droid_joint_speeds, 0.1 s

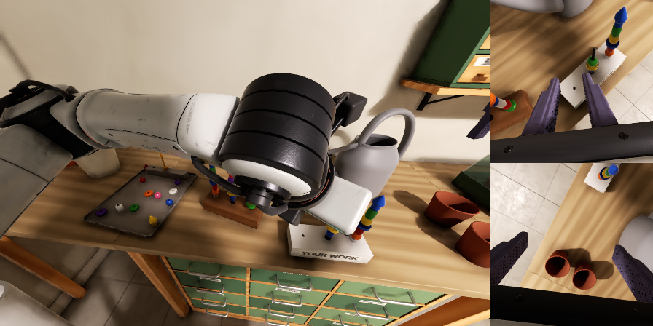R joints 155 55 -125 84 -58 115 -85, 392 -387 327, 0 0 -100, 94 34 0, 128. L joints 104 11 -78 121 -108 85 75, 384 -98 192, 50 -37 -78, -60 -80 0, 34. Torso joints 307. Base. Head 6 35. Camera 157 9 443, 81 9 -57, 10 -99 0

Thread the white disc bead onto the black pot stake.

[0.00, -0.01, 0.00, 0.00, 0.00, 0.00, 0.00, 0.00, 0.12, 0.65, 0.32, 0.18, 0.42, 0.25, -0.16, 0.70, 0.000, 0.000, 0.000, 0.00, 0.00, 0.00]
